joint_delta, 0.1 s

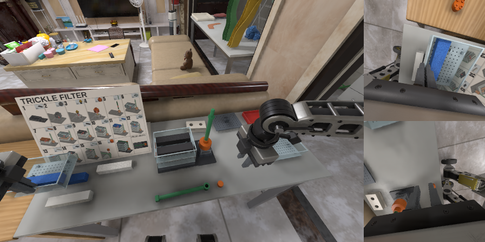R joints 84 60 -105 129 -105 77 -28, 322 -213 894, 0 0 -100, -99 -16 0, 22. L joints 52 104 -81 121 -97 61 -62, 255 450 881, 0 -1 -100, 99 15 0, 3. Torso joints 442. Base. Camera 119 -2 1314, 67 -2 -74, -3 -100 0

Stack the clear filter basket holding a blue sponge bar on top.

R491608490499490481395500 L500501500501499499501497 B500500500
